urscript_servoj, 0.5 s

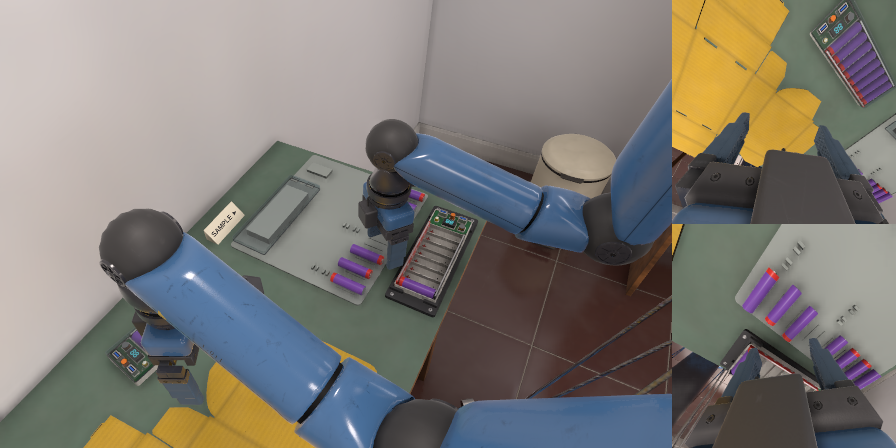R joints 1 -2 109 0 -107 -43, 416 -222 62, 0 0 -100, 67 -74 0, 70. L joints -12 27 86 0 -112 32, 571 109 148, 0 1 -100, 33 -94 -1, 94. Torso joints 689. Camera 286 310 717, 26 -62 -74, -93 -35 -3
servoj([0.0168, -0.0426, 1.9091, -0.0026, -1.8681, -0.7567]) # right
rq_move(66) # right
servoj([-0.2148, 0.4638, 1.4962, -0.0050, -1.9626, 0.5512]) # left
rq_move(0) # left
set_torso([0.689])

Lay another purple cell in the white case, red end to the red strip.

servoj([-0.1537, 0.0832, 1.7090, 0.0013, -1.7941, -1.2315]) # right
servoj([-0.2151, 0.4631, 1.4978, -0.0047, -1.9633, 0.5517]) # left
